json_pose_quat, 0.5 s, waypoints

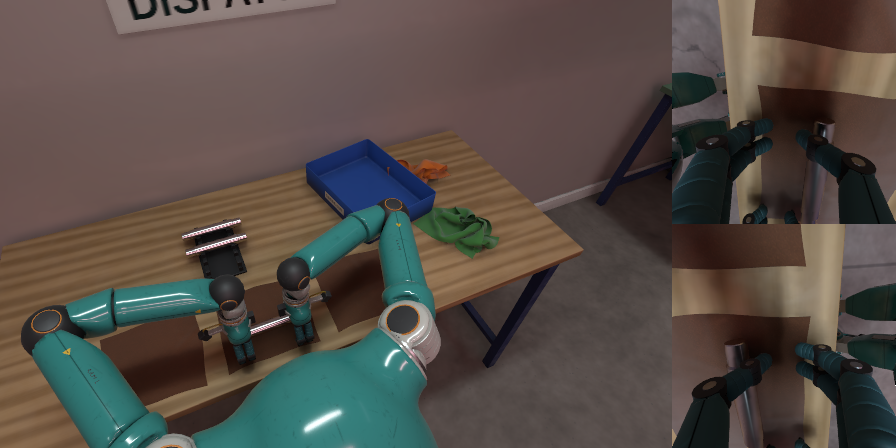R 310 -108 32, -1 0 -100, -99 16 1, 25, tips 0 -22 146, 12 20 146, -12 20 147. L 337 33 38, 0 1 -100, 99 -15 -1, 24, tips 0 22 145, 12 -20 147, -12 -20 147. Base. Camera -181 104 977, 58 -37 -72, -53 -85 1
{"right": {"position": [0.310, -0.108, 0.032], "rotation": [0.003, 0.648, -0.762, -0.002], "gripper": 0.025, "thumb": [0.000, -0.022, 0.146], "index": [0.012, 0.020, 0.146], "middle": [-0.012, 0.020, 0.147]}, "left": {"position": [0.337, 0.033, 0.038], "rotation": [0.004, -0.760, -0.650, 0.000], "gripper": 0.024, "thumb": [0.000, 0.022, 0.145], "index": [0.012, -0.020, 0.147], "middle": [-0.012, -0.020, 0.147]}, "base": [0.000, 0.000, 0.000]}

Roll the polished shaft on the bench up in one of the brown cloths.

{"right": {"position": [0.311, -0.108, 0.029]}, "left": {"position": [0.337, 0.033, 0.034], "rotation": [0.003, -0.760, -0.650, 0.000], "thumb": [0.000, 0.021, 0.145]}}
